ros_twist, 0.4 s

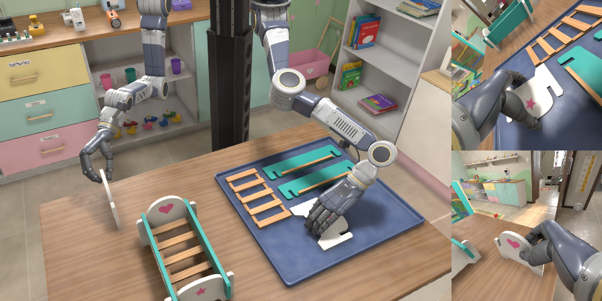R 661 -83 889, 47 50 -72, 82 -55 15, 10, tips 15 32 125, 20 59 125, 3 55 125, -13 53 122, -28 53 109. L 499 526 801, -2 -3 -100, -74 67 -1, 96, tips 15 14 122, 21 -108 123, 4 -109 124, -13 -109 120, -28 -106 101. Base. Camera 1225 517 1609, -71 -29 -64, -37 93 -1

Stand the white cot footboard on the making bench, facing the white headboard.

right_twist: {linear: {x: -0.048, y: -0.051, z: 0.078}, angular: {x: 0.00, y: 0.00, z: 0.00}}
right_gripper: {position: 0.034}
right_thumb: {thumb_x: 0.000, thumb_y: -0.021, thumb_z: -0.003}
right_index: {index_x: 0.000, index_y: 0.026, index_z: 0.000}
right_middle: {middle_x: 0.003, middle_y: 0.036, middle_z: 0.000}
right_ring: {ring_x: 0.000, ring_y: 0.038, ring_z: -0.003}
right_little: {little_x: 0.000, little_y: 0.037, little_z: 0.000}
left_twist: {linear: {x: 0.002, y: 0.000, z: -0.006}, angular: {x: 0.00, y: 0.00, z: 0.00}}
left_gripper: {position: 0.096}
left_thumb: {thumb_x: 0.000, thumb_y: 0.000, thumb_z: 0.000}
left_index: {index_x: 0.000, index_y: 0.000, index_z: 0.000}
left_middle: {middle_x: 0.000, middle_y: 0.000, middle_z: 0.000}
left_ring: {ring_x: 0.000, ring_y: 0.000, ring_z: 0.000}
left_little: {little_x: 0.000, little_y: 0.000, little_z: 0.000}
cmd_vel: {linear: {x: 0.000, y: 0.000}, angular: {z: 0.000}}
